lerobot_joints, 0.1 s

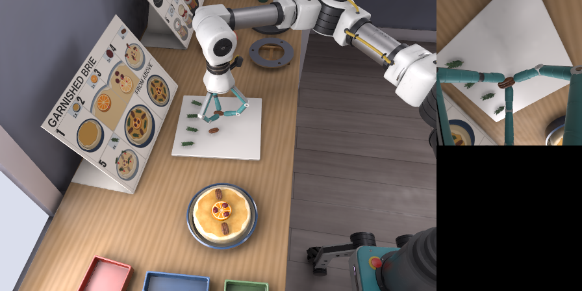R joints 107 58 -82 86 -90 99 95, 628 -325 39, 0 0 -100, -38 92 0, 18, tips 0 -16 167, 13 7 167, -14 8 167. Torso joints 160. Camera 548 341 841, 8 -58 -81, -100 -8 -5
{"j1.pos": 106.9, "j2.pos": 58.5, "j3.pos": -81.7, "j4.pos": 86.0, "j5.pos": -90.2, "j6.pos": 99.2, "j7.pos": 95.1, "grip.pos": 10, "thumb_x.pos": 0.0, "thumb_y.pos": -15.6, "thumb_z.pos": 166.9, "index_x.pos": 13.2, "index_y.pos": 7.5, "index_z.pos": 166.9, "middle_x.pos": -13.5, "middle_y.pos": 7.5, "middle_z.pos": 167.4, "t1.pos": 160.0}

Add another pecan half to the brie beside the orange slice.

{"j1.pos": 108.0, "j2.pos": 53.4, "j3.pos": -81.2, "j4.pos": 91.6, "j5.pos": -88.6, "j6.pos": 101.0, "j7.pos": 100.9, "grip.pos": 1, "thumb_x.pos": 0.0, "thumb_y.pos": -14.1, "thumb_z.pos": 166.3, "index_x.pos": 11.2, "index_y.pos": 6.5, "index_z.pos": 165.8, "middle_x.pos": -10.4, "middle_y.pos": 5.6, "middle_z.pos": 166.1, "t1.pos": 160.0}
